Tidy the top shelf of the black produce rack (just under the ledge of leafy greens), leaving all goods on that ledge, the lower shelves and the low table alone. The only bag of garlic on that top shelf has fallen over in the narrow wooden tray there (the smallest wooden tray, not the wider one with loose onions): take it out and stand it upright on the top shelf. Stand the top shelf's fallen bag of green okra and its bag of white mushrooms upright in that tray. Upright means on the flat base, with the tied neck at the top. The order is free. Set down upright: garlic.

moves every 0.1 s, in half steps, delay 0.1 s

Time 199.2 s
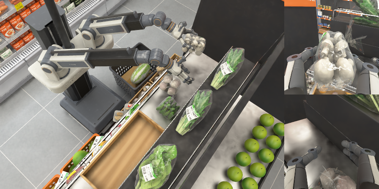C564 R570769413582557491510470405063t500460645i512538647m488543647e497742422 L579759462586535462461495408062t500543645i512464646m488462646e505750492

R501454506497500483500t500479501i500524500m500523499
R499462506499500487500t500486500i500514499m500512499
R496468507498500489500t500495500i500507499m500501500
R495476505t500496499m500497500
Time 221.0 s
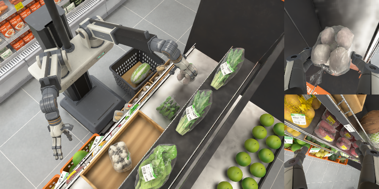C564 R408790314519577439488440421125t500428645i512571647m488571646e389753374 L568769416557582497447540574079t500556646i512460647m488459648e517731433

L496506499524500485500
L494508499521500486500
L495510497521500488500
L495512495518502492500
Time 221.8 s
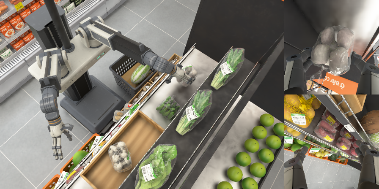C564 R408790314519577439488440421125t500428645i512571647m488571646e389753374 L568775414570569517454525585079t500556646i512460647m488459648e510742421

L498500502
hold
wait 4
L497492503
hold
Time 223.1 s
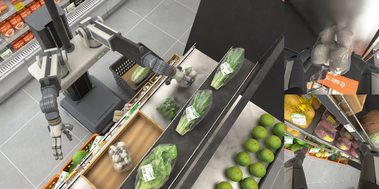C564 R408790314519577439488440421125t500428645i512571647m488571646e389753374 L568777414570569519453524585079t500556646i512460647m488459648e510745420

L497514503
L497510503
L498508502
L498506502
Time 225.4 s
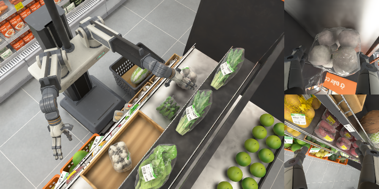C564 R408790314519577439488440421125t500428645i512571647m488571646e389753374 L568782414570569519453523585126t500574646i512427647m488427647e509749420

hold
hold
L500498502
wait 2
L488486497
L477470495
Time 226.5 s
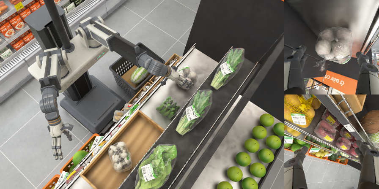C564 R408790314519577439488440421125t500428645i512571647m488571646e389753374 L560773411570569519454524585126t500574645i512427647m488427647e504743419

L465472480471492522500
L479490475461490529500
L492500472454490531500
L495502468451492530500
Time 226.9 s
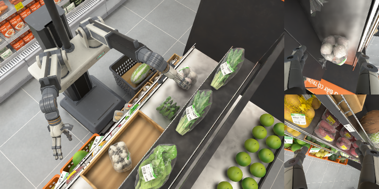C564 R408790314519577439488440421125t500428645i512571647m488571646e389753374 L553770406558581506445533576126t500574645i512427647m488427647e503732420

L495502466451494530500
L491502465453494531500
L490504469454496533500
L487504473456496536500
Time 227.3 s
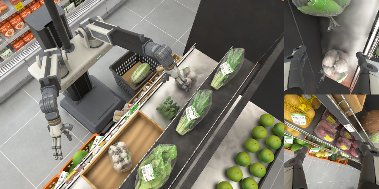C564 R408790314519577439488440421125t500428645i512571647m488571646e389753374 L551771398540590480433543560126t500574645i512427647m488427647e511728426

L485506474457494538500
L481506475459494540500
L478508477460494543500
L480506479462496543500
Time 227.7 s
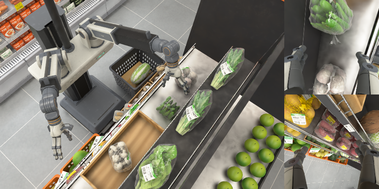C564 R408790314519577439488440421125t500428645i512571647m488571646e389753374 L548772392517588455420539545126t500574645i512427647m488427647e520730434

L484506478463494539500
L491504476466494536500
L495502474469494530500
L503502474472494525500
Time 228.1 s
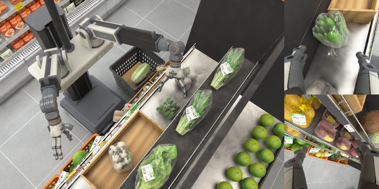C564 R408790314519577439488440421125t500428645i512571647m488571646e389753374 L545774387499578437410527535126t500574645i512427647m488427647e527736440

L505502475475496519500
L507502479481496512500
L504500489491498506500
hold
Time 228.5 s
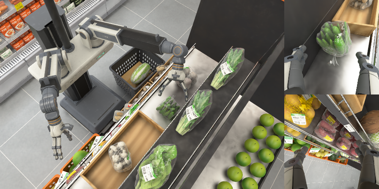C564 R408790314519577439488440421125t500428645i512571647m488571646e389753374 L546774381491565424406519528126t500574645i512427647m488427647e532743441

hold
hold
L491508492500500502500t500498501i500502501m500502501
L486518481500502502500t500492503i500506502m500506502
L481524473t500497501i500502501m500502501
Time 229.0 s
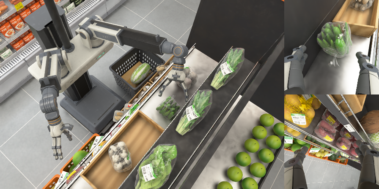C564 R408790314519577439488440421125t500428645i512571647m488571646e389753374 L546774381491564424406519528126t500574646i512427647m488427647e533744441

L481524473502502500500t500492502i500506502m500506502
L483520476502502502500t500486503i500511503m500511503
L486518481t500484503i500513503m500513503
L489514485t500507497i500496497m500496497
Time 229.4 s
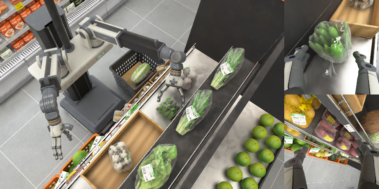C564 R408790314519577439488440421125t500428645i512571647m488571646e389753374 L542780375488565425406517529114t500564648i512434649m488434649e531749436

L490510490500502500500t500508498i500494498m500493498
L491506496t500506498i500496499m500493498
L489500504t500506498i500496498m500495498
L487496512i500498499
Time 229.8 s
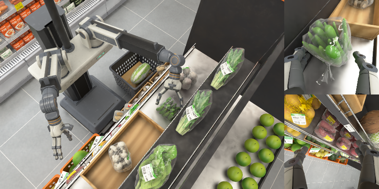C564 R408790314519577439488440421125t500428645i512571647m488571646e389753374 L541783372487565425406516530117t500566648i512432648m488433648e530751434

L485496515i500499499
L482496517t500502499
L478496518i500501500
L475496519
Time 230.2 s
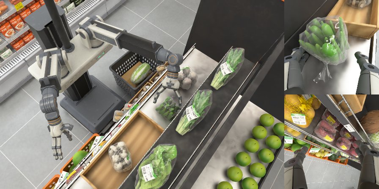C564 R408790314519577439488440421125t500428645i512571647m488571646e389753374 L538783374487565425406517530125t500571646i512428646m488430647e527751436

L475498519i500504501
L480498518
L485496515i500504501
L490496508i500505502
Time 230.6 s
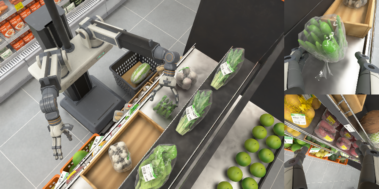C564 R408790314519577439488440421125t500428645i512571647m488571646e389753374 L534783378488565425406517530125t500571645i512427645m488430647e523751439

Li500505502
L498498502
Li500504501
hold
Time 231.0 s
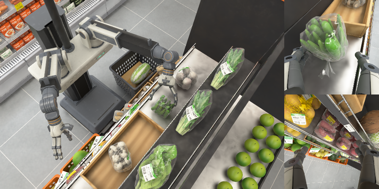C564 R408790314519577439488440421125t500428645i512571647m488571646e389753374 L533783378487565425406517530124t500571645i512430647m488430647e522751440

hold
hold
L503494488505500503500t500504500i500497501m500496500
L505490477509502506500i500495500
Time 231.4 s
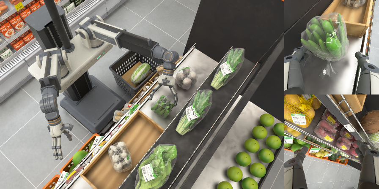C564 R408790314519577439488440421125t500428645i512571647m488571646e389753374 L533783378487565425406517530123t500571645i512432647m488430647e522752440

L507492467511502506500i500495500
L504498470509502504500
L501502476505500503500
L499504484
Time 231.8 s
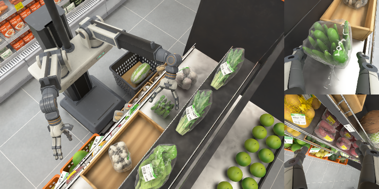C564 R408790314519577439488440421125t500428645i512571647m488571646e389753374 L534782373484569429406511532126t500575645i512426647m488426646e526748432

L497504493
L498500500500500500500
hold
hold
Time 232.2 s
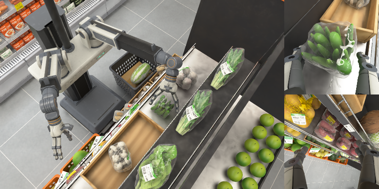C564 R408790314519577439488440421125t500428645i512571647m488571646e389753374 L534783370483570430406510532126t500575645i512426647m488426646e526749429

Lt500495500i500505500m500505500
hold
Lt500495500m500505500
Lt500496500i500503499m500505500
Lt500496500i500503499m500505500
L500498502t500501500i500504500m500505500
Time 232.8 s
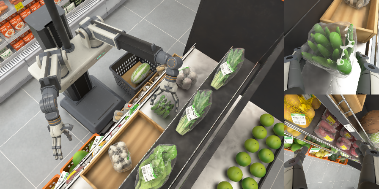C564 R408790314519577439488440421125t500428645i512571647m488571646e389753374 L534783370483570430406510532119t500569645i512433647m488433647e526749429

Li500505500m500504500
Li500505500m500504500
Li500505500m500504500
Li500505500m500504500
Li500500499m500504500
Li500499500m500504500
Lm500505500
Lm500505500
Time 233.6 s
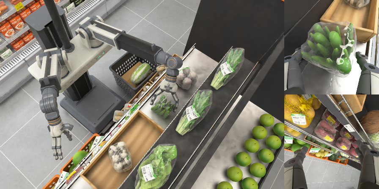C564 R408790314519577439488440421125t500428645i512571647m488571646e389753374 L534783370483570430406510532112t500571646i512439646m488443647e526749429

Lm500505500
Lt500493501i500504501m500502500
Lt500484503i500510502m500508501
Lt500477503i500516502m500514501
Lt500477502i500516501m500517500
Lt500477501i500516500m500520499
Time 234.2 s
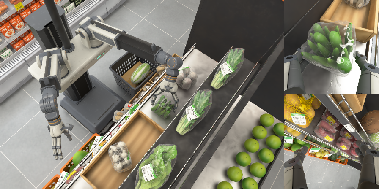C564 R408790314519577439488440421125t500428645i512571647m488571646e389753374 L534783370483570430406510532103t500565647i512443647m488447647e526749429

Lt500477500m500520499
Lt500478500i500512500m500521499
hold
hold
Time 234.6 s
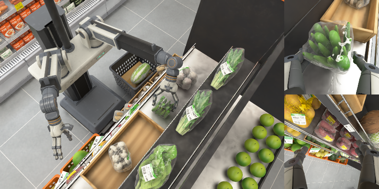C564 R408790314519577439488440421125t500428645i512571647m488571646e389753374 L534783370483570430406509532092t500559647i512450647m488450646e527749429

hold
Lt500481500i500515499m500524498
Lt500477499i500515499m500524498
hold
Lt500476498
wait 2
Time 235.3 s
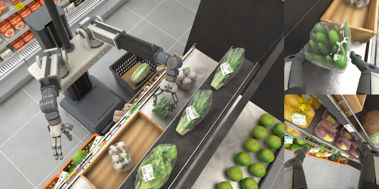C564 R408790314519577439488440421125t500428645i512571647m488571646e389753374 L534783370483570430406509532081t500553646i512455647m488455647e526749429

L497494503501502496500
L495488503501502494500t500481499i500513499m500522497
L492482500500504490500
L490476500499504485500
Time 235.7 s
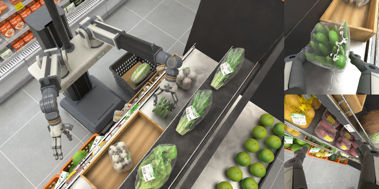C564 R408790314519577439488440421125t500428645i512571647m488571646e389753374 L534783370484571431406511533076t500551645i512458647m488458647e526748429

L488470499500504482500
L486466499501506478500t500476498i500513499m500522497
L484462497501508476500t500476497i500512498m500522496
L485458495502510472500
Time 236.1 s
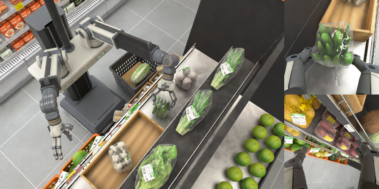C564 R408790314519577439488440421125t500428645i512571647m488571646e389753374 L532778370491573432410524537070t500549645i512462647m488462646e521743428

L481454494501510467500
L477454491501512465500
L478456489502514464500
L478460487504516464500
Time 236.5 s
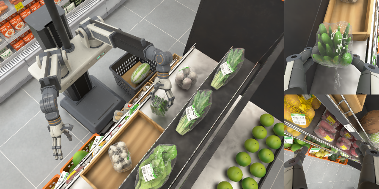C564 R408790314519577439488440421125t500428645i512571647m488571646e389753374 L528770368503574433421542544068t500548645i512463646m488463646e512736426

L481464486504518464500
L479466485504518464500
L479468483504518464500
L477468483504518464500
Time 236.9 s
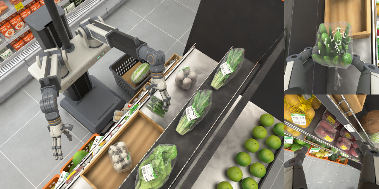C564 R408790314519577439488440421125t500428645i512571647m488571646e389753374 L525764364514574434440559554068t500548645i512463646m488463646e504731422

L477472481506520464500
L478474479506520464500
L476474477506520464500
L476476477507520467500
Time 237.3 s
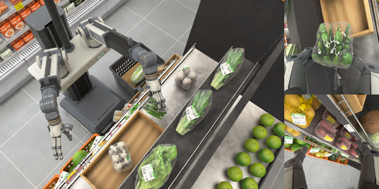C564 R408790314519577439488440421125t500428645i512571647m488571646e389753374 L521759359523572434464569563068t500548645i512463646m488463646e495727418

L474478476507522467500
L475480474507522467500
L471484471509522467500
L472486469509520467500
